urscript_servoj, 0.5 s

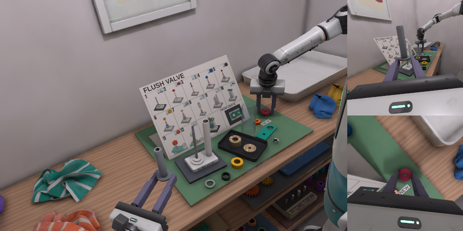R joints 96 71 -118 112 -111 75 122, 404 -423 37, 6 -25 -97, -97 -24 0, 45. L joints 55 59 -80 73 -2 69 -116, 503 191 176, 15 -99 0, -99 -15 0, 39. Torso joints 355. Base. Camera 162 523 682, 53 -65 -55, -83 -54 -15
servoj([1.6723, 1.2425, -2.0673, 1.9505, -1.9288, 1.3140, 2.1314]) # right
rq_move(166) # right
servoj([0.9636, 1.0359, -1.3922, 1.2816, -0.0272, 1.1967, -2.0229]) # left
rq_move(178) # left
set_torso([0.355])
set_base([0.000, 0.000, 0.0000])

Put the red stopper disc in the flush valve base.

servoj([1.8082, 1.2618, -2.0148, 2.0066, -1.8250, 1.4679, 2.1028]) # right
rq_move(173) # right
servoj([0.9618, 1.0342, -1.3922, 1.2781, -0.0266, 1.1988, -2.0250]) # left
rq_move(197) # left
set_torso([0.356])
set_base([0.000, 0.000, -0.0002])
